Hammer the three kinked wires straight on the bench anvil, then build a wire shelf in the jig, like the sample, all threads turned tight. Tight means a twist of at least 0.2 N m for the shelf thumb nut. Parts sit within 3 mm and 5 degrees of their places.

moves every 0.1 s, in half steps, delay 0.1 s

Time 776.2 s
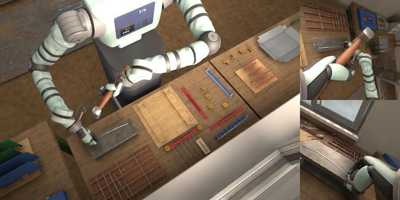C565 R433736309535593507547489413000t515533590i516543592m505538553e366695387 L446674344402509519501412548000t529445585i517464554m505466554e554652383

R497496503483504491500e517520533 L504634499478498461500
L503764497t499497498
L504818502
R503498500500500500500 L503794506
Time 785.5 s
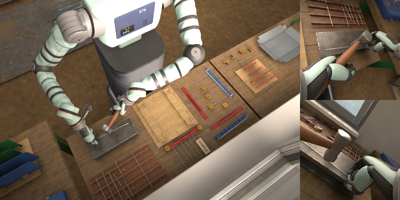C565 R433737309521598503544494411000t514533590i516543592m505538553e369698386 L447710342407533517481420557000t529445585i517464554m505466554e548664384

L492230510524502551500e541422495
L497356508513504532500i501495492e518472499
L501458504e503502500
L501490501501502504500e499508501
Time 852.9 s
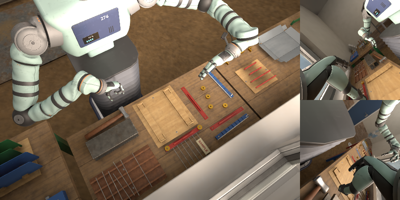C565 R459711352515597479580500560029t512511605i512568606m505537562e371694322 L557682365463590477567543560081t513511603i518414605m503410605e561665452

R499556499504500502500e558702731 L497552500e502560496
R496556498503502503500e564640696 L498544504e501554499
R496552501503502503500e535574587 L498536504e504546499
R497552500503502503500e510552517 L497534500e504544499
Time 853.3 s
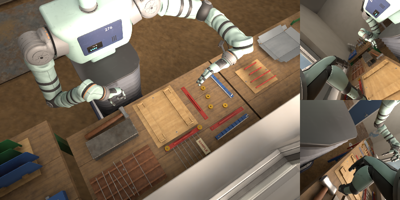C565 R459724352514598483580499560029t512511605i512568606m505537562e381725358 L557693365463590477567543560081t513511603i518414605m503410605e562677452

R499552496504500504500e506548497 L494532497e506544500
R497542497e508546488 L494522500e507540502
R497520500501500501500e508532485 L497506503499500499500e504526502
Re505512490
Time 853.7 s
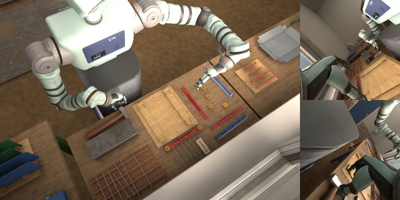C565 R459733352511598485580500560029t512511605i512568606m505537562e382735356 L557699365463590477567543560081t513511603i518414605m503410605e563685452

L496494504
R497498503
hold
hold
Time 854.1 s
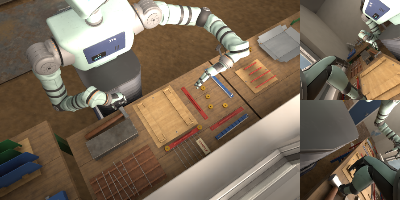C565 R459733352511598485580500560029t512511605i512568606m505537562e382735356 L557698365463590476567543560081t513511603i518414605m503410605e563685452

Lm500502500
Li498497499m500520498
Li496497499m501543484
Li496497499m501545467
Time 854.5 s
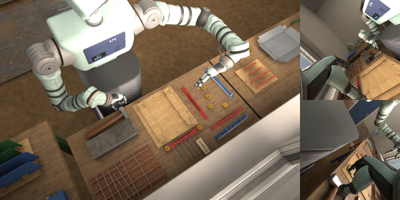C565 R459733352511598485580500560029t512511605i512568606m505537562e382735356 L557699365463590477567543560075t513511603i516412605m504434602e563685452

Lm501530465
Lm501511477
hold
Lm500502494
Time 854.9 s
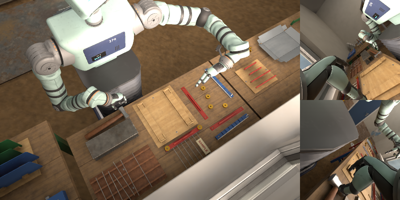C565 R459733352511598485580500560029t512511605i512568606m505537562e382735356 L557699365463590477567543560061t513511603i514412604m505463568e563685452

Lt500499500i499501500m500501495
L503502497501494499500t500493502i499507501
L512508492504488499500t500490499i499512493
L521514484507480499500t500487494i500510490
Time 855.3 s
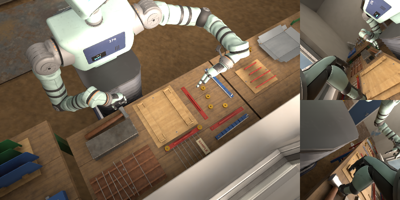C565 R459733352511598485580500560029t512511605i512568606m505537562e382735356 L558700364465590476565542564050t513505604i512421606m505464562e563685452

L527522479509472498500t500488488i501507487
L529524476510468496500t500490488i501507491
L532524476510466496500t501489492i501510495
L532526476510466496500t500496499i499500500
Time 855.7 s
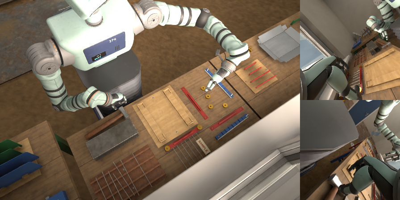C565 R459733352511598485580500560029t512511605i512568606m505537562e382735356 L565706359472593476549535580028t513490592i514434592m505464562e563686452

L532526473510466496500t500494499i500506498m500500499
L532526473512466495500t500497499i500504499m500499500
L532526476512466495500t500497498i501505498
L532524476510466496500t500502499i500501500m500500501
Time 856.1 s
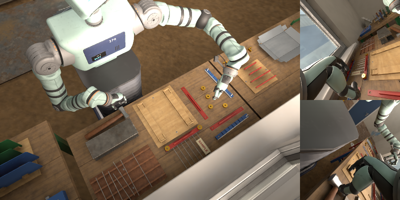C565 R459733352511598485580500560029t512511605i512568606m505537562e382735356 L574713353480595478527527592021t513485591i514438591m505463562e563686450

L532526473510466496500t500499500i500501500
L532526473510466493500t500494499i501508498m500500498
L532526473512466495500t500499500i500499500m500500499
L531524475510466496500t501500500m500500501
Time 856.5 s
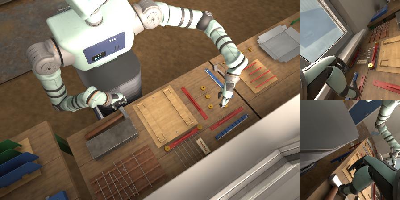C565 R459733352511598485580500560029t512511605i512568606m505537562e382735356 L581718348487597482506519598017t513482590i514443590m505463561e564686447

L531524475510466496500t500501500i499496501m500500501
L534526475512466495500
L532526473512466495500
L532526473510466496500
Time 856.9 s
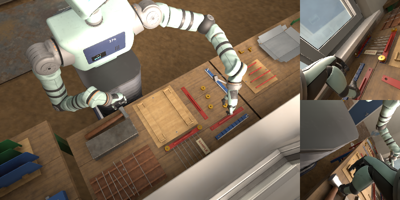C565 R459733352511598485580500560029t512511605i512568606m505537562e382735356 L589726341493599488478510597019t514483590i514438591m505463562e566686439

L532526473512466495500
L532526473512466495500
L532528473510466496500
L529534476510470496500
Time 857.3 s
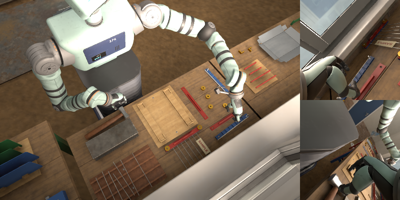C565 R459733352511598485580500560029t512511605i512568606m505537562e382735356 L597733335498600495454503589019t514483590i514438591m505463562e565688428

L525544480510474496500
L516548488506482497500
L506550495503492497500
L506538489
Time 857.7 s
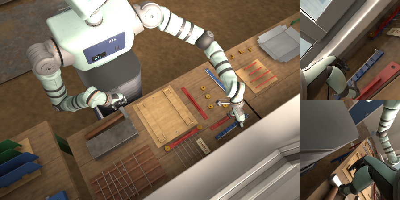C565 R459733352511598485580500560029t512511605i512568606m505537562e382735356 L602744332499600500443500582019t513483590i514438591m505463562e563693421

L511520476
L508506479
hold
L500496500
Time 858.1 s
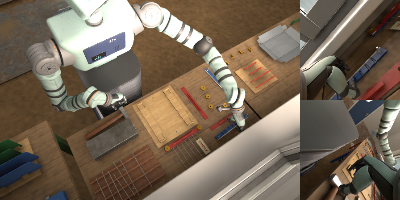C565 R459733352511598485580500560029t512511605i512568606m505537562e382735356 L604747328500600500443499582019t513483590i514438591m505463562e561694415

hold
hold
hold
L498508504
L501520507499500499500
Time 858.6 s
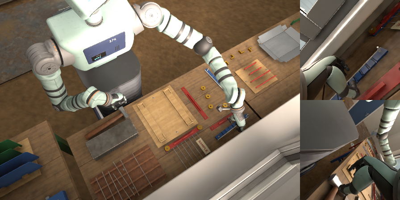C565 R459733352511598485580500560029t512511605i512568606m505537562e382735356 L604747329500600500443500582019t513483590i514438591m505463562e561694415

L500520506
L498516504
L499508501
L497500500
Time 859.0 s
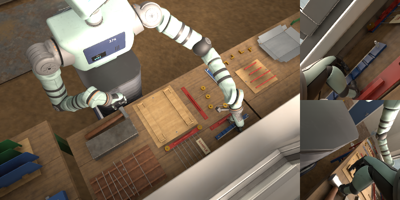C565 R459733352511598485580500560029t512511605i512568606m505537562e382735356 L605752330500600500443500582019t513483590i514438591m505463562e560696415

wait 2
Lt500497500i500502500
Lt501495500i501505500
hold
Li501504500
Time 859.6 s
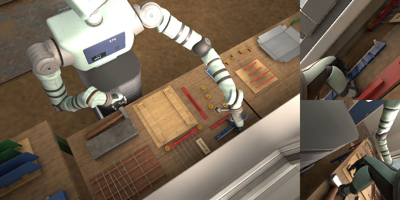C565 R459733352511598485580500560029t512511605i512568606m505537562e382735356 L605752329500600500443500582015t514480590i514442591m505463562e560696415

Lt500498500i500504500
Li500504500
Lt500498500i500504500
Lt500500499i500501499
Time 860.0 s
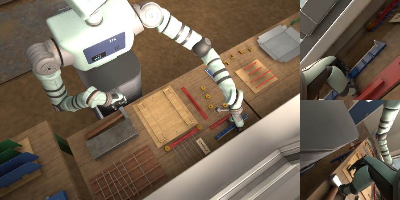C565 R459733352511598485580500560029t512511605i512568606m505537562e382735356 L605752329500600500443500582011t514478590i515446591m505463562e560696415

Lt501497498i501504498m500500498
Lt500494497i501506497m500500497
L497494503
L494482508t500493498i501507498m500500497
L489464512i501508497
L491436511m500500497
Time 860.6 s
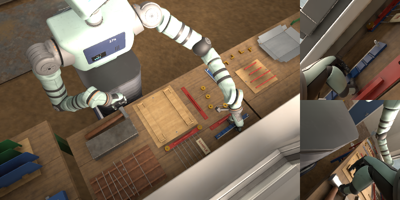C565 R459733352511598485580500560029t512511605i512568606m505537562e382735356 L604751331500600500443500582009t514476590i515446591m505463558e561695418

L491414508t501493497
L487402504500504500500
L477400502500510500500m500500498
L453422502501520501500
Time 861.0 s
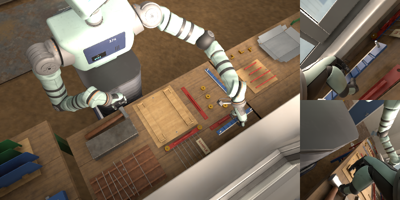C565 R459733352511598485580500560029t512511605i512568606m505537562e382735356 L602735332501600499444501583009t515477590i515446591m505463556e564690421

L431450501501530501500
L421474502499536501500m500499498
L416488503499538501500
L416496503501536501500
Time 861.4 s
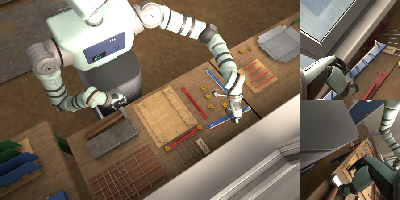C565 R459733352511598485580500560029t512511605i512568606m505537562e382735356 L589724332501600499462501592009t515477590i515446591m505463554e566685426

L415496502501536501500
L415496502501538501500
L415496502500538500500
L415496502499538501500
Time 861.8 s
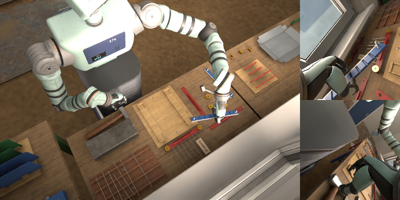C565 R459733352511598485580500560029t512511605i512568606m505537562e382735356 L569724333501600500492500600010t515477590i515446591m505462553e566686429

L415496502500536503500
L415498502501536501500
L415498502501538501500
L416494500501538501500
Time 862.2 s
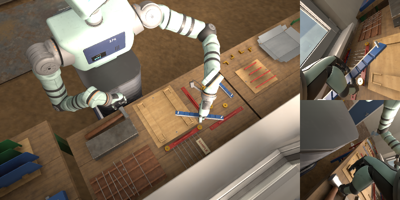C565 R459733352511598485580500560029t512511605i512568606m505537562e382735356 L551724333500600500520500598010t515477590i515446591m505462553e565688427

L415494502500536500500
L416496503499536501500
L418496502500538503500
L416496500501536501500
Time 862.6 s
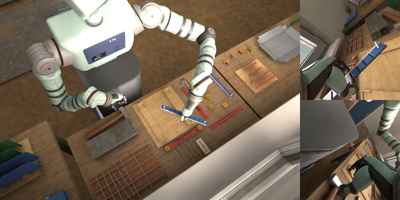C565 R459733352511598485580500560029t512511605i512568606m505537562e382735356 L533724333500600500546500589010t515477590i515446591m505462553e564690422

L416498503500536500500
L416496503500536500500
L418496502500536500500e481518455
L419502503500536500500
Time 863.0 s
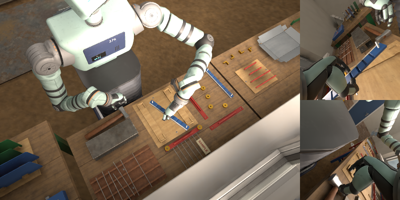C565 R459733352511598485580500560029t512511605i512568606m505537562e382735356 L517724334500600500566500575010t515477590i515446591m505462553e562692415

L423510502501534501500
L439526501501526501500
L459540502500518500500
L479546503499510501500
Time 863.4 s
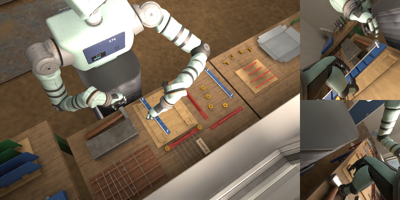C565 R459733352511598485580500560029t512511605i512568606m505537562e382735356 L500729334500600501584499555010t515477590i515446591m505462553e556698406

L491546502
L496544501
L499542501
L499540501
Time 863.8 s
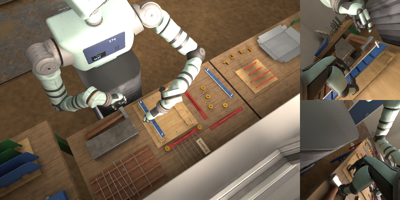C565 R459733352511598485580500560029t512511605i512568606m505537562e382735356 L498738334500600500585500552010t515477590i515446591m505462553e553703408

L499534501
L499518501
hold
hold
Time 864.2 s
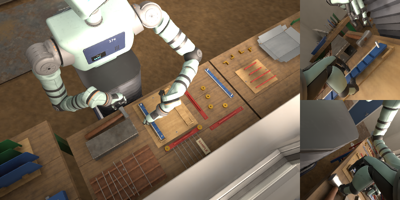C565 R459733352511598485580500560029t512511605i512568606m505537562e382735356 L498746334499600500585500552010t515477590i515446591m505462553e551707409

hold
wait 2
L501500501503500500500
L503504500506500500500
L503506500506500500500
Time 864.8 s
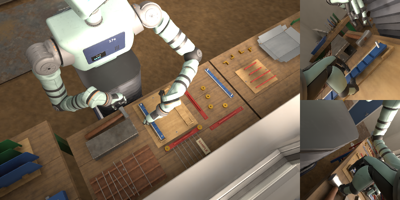C565 R459733352511598485580500560029t512511605i512568606m505537562e382735356 L498747334499600502585500552010t515477590i515446591m505462553e551707409

L499506501
L499506501
L499506501e492510500
Lt499493497
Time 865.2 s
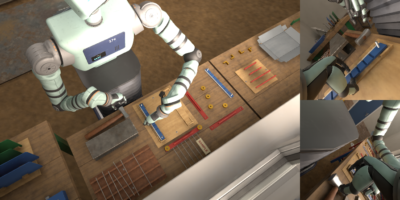C565 R459733352511598485580500560029t512511605i512568606m505537562e382735356 L499749334499600503585499552010t515477590i515446591m505462553e550708409

hold
hold
hold
hold
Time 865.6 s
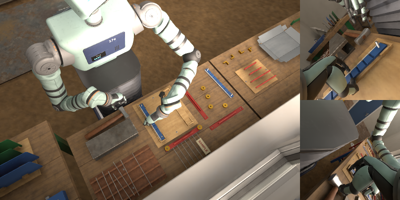C565 R459733352511598485580500560029t512511605i512568606m505537562e382735356 L499749334499600503585499552010t515477591i515446592m505462553e550708409

L500498503t500496499i501504499
Lt501500500i500501500
Lt500501500i500499500
Lt500502500i500498500
Lt499503500i499497500
Lt499503500i499497500
Lt499505500i499493500m500501503
Li499493500m500501506
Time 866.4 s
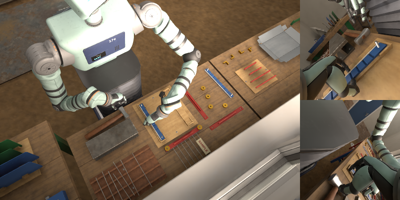C565 R459733352511598485580500560029t512511605i512568606m505537562e382735356 L499749334499600503585499552014t514480591i514443591m505462553e550708409

Lt500502500i499493500m500501506
Li500497500m500500505
L500490500i500501500m500500504
L500478500
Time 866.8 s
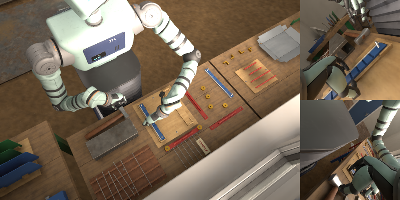C565 R459733352511598485580500560029t512511605i512568606m505537562e382735356 L499749334499600503585499552021t514483591i513436591m505464560e550708409

L499470501i500502500
L499470501
L499478501501502501500
L499488501
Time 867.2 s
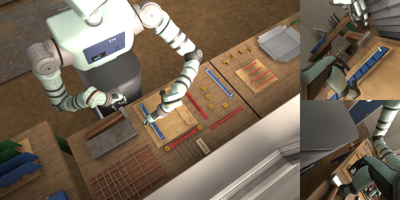C565 R459733352511598485580500560029t512511605i512568606m505537562e382735356 L499744334499600503585499552020t514483591i514438591m505464562e552705408

hold
hold
R499496501 L499496501
R499486501e480478454 L499486501499500499500e504480496
R499470501499500499500e458440403 L499470501e509450495
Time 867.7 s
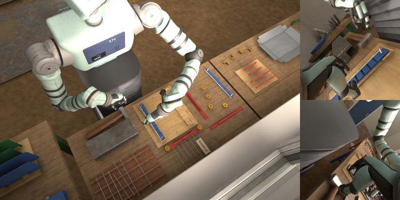C565 R459733352511598486580499560029t512511605i512568606m505537562e381733352 L499743334499600504586499552020t514483591i514438591m505464562e552703407

R499456501e456408389 L497454500e507430496
R499448501e465390394 L499446501e503424497
R499500501 L499494499e500506500
R501496499501500499500
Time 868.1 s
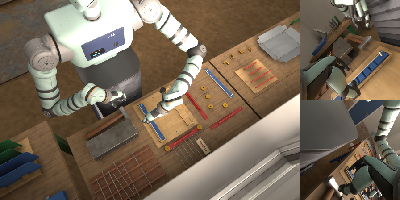C565 R459729353512598485580500560029t512511605i512568606m505537562e378727343 L499740335498600505586499552020t514483591i514438591m505464562e554697407

hold
hold
hold
R500484479
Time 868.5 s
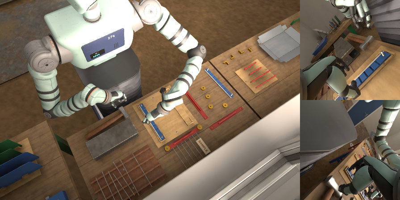C565 R459729353512598485580499560029t512511605i512568606m505537562e378727343 L499739334499600503586499552020t514483591i514438591m505464562e553697407

R502470455
R499498499
hold
R497498500501500499500 L497498500
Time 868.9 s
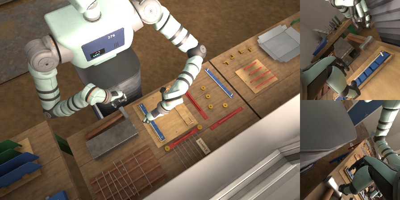C565 R460728353512598485580499560029t512511605i512568606m505537562e378727343 L499739334499600503586499552020t514483591i514438591m505464562e553697407

R497498500
hold
L497492500
L497476500
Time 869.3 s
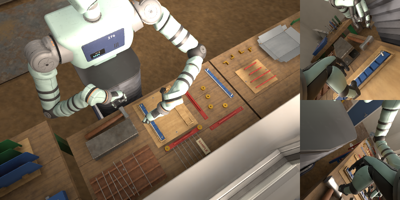C565 R460728353513598486580498560029t512511605i512568606m505537562e378727343 L499739334499600503586499552020t514483591i514438591m505464562e553697407

L499456501
L499438501
L496430501
L497442500
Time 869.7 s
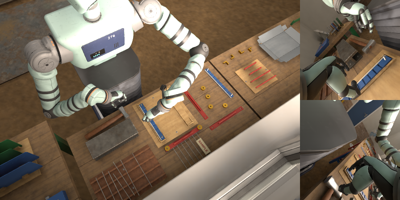C565 R459728353513598486580498560029t512511605i512568606m505537562e378727343 L499730334499600503586499552020t514483591i514438591m505464562e556693405

L499458501
L499476501
hold
hold
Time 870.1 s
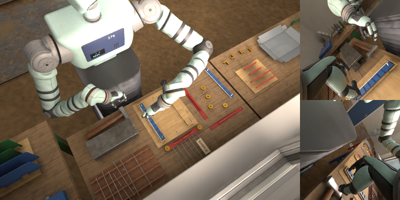C565 R459728353513598486580498560029t512511605i512568606m505537562e378727343 L499721334499600503586499552020t514483591i514438591m505464562e558687404

hold
B500504500
B500515500
B500529500
